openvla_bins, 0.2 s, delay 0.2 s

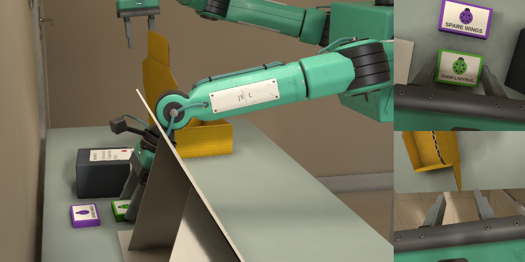R -152 -242 1802, 9 98 18, -95 14 -28, 49. L -133 145 1272, -43 90 13, -25 -25 94, 74. Base. Camera 495, 0 -96 -26

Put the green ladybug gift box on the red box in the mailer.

128 128 128 128 128 128 115 130 116 126 128 128 128 165 128 128 128
